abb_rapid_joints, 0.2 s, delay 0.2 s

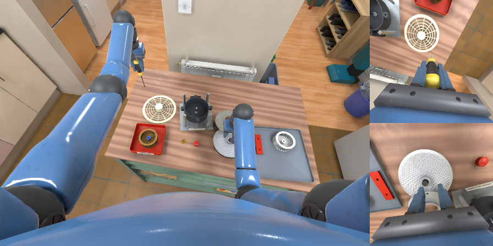R joints 4 3 102 0 -103 2, 458 -238 92, 3 0 -100, 10 99 1, 34. L joints 0 62 38 0 -100 -1, 738 214 290, 0 0 -100, 1 100 0, 27. Torso joints 845. Base. Head -1 61. Camera 96 -1 873, 49 -1 -87, -2 -100 0
T_ROB_R: MoveAbsJ [3.6,2.9,102.1,0.4,-103.3,2.3], vmax, fine, tool0;
T_ROB_R: g_MoveTo 33.5;
T_ROB_L: MoveAbsJ [-0.1,62.3,38.0,0.1,-100.2,-0.7], vmax, fine, tool0;
T_ROB_L: g_MoveTo 26.7;
Set_torso [845.0];
Set_base [0.0,0.0,0.0];
Set_head [-1.1,60.8];

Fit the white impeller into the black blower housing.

T_ROB_R: MoveAbsJ [18.2,5.5,98.4,-0.2,-102.5,-0.6], vmax, fine, tool0;
T_ROB_L: MoveAbsJ [-0.1,62.4,37.9,0.1,-100.2,-0.7], vmax, fine, tool0;
T_ROB_L: g_MoveTo 0.3;
Set_base [0.1,-0.1,0.0];
